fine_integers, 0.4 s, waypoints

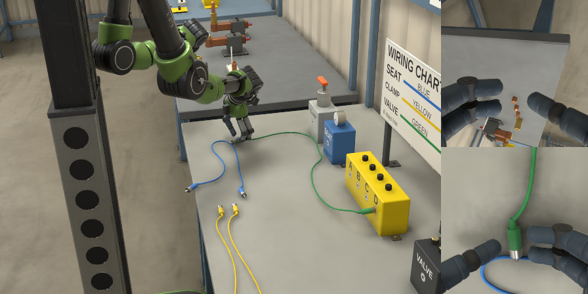R 345 204 17, 2 4 -100, 45 -89 -3, 24, tips 0 -21 130, 12 20 130, -12 20 131. L 236 485 133, 28 47 -83, -96 19 -22, 23, tips 0 21 129, 12 -19 130, -12 -19 130. Base. Camera 95 -1501 849, 10 89 -45, 99 -14 -5
34538,20418,1667,-30194,-7158,-480,2412,0,-2128,12958,1151,1994,13047,-1151,1994,13051,23632,48450,13284,-17002,19359,2348,2319,0,2097,12940,1152,-1931,13027,-1151,-1932,13027,0,0,0

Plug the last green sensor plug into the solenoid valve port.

34490,20409,20,-30542,-7239,39,2403,0,-2122,12963,1151,1960,13034,-1152,2002,13043,23625,48434,13292,-16991,19352,2361,2361,0,2100,12959,1152,-1960,13040,-1152,-1960,13040,5,1,0
